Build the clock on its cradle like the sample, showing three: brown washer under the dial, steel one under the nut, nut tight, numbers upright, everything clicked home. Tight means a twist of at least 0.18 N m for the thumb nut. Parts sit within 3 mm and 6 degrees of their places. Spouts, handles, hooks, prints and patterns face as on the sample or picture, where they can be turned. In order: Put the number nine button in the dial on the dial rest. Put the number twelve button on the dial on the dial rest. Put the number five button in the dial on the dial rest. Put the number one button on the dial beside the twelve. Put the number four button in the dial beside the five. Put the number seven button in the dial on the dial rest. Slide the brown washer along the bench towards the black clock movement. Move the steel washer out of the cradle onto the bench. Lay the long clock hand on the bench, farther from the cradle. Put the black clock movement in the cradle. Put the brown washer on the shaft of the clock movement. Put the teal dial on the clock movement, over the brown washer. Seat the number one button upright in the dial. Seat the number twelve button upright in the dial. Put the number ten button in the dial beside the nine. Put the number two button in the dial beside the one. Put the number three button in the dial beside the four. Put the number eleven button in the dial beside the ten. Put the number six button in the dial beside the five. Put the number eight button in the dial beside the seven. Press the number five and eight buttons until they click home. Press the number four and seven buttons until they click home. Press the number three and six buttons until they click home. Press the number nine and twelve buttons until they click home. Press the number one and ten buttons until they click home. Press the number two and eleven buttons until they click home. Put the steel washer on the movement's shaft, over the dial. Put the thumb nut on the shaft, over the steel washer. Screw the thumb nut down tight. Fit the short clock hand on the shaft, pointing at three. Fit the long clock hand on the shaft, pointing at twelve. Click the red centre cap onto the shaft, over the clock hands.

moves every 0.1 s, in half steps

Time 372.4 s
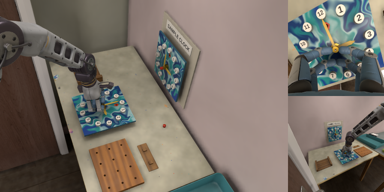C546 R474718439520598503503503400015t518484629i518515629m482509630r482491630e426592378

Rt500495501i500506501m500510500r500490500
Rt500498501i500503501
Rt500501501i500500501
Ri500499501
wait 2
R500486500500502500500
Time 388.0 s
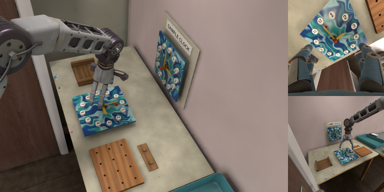C546 R477695439486599503478500402121t518430648i518568648m482568648r482433648e433590371

R572434473
R562448476
R545464483
R529478488
R512490495
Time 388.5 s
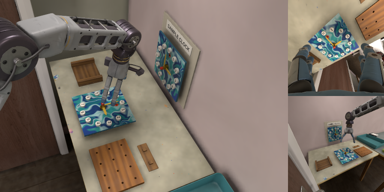C546 R491682433486599503478500402126t518426647i518573647m482574647r482426647e438590367

hold
R500500500
hold
hold
hold
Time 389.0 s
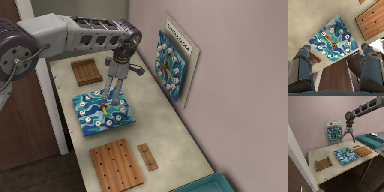C546 R492682433486599503478500402126t518426647i518573647m482574647r482426647e438590367

hold
hold
hold
hold
hold
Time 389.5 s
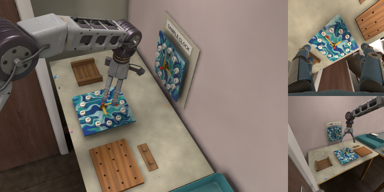C546 R492682433486599503478500402126t518426647i518573647m482574647r482426647e438590367

done
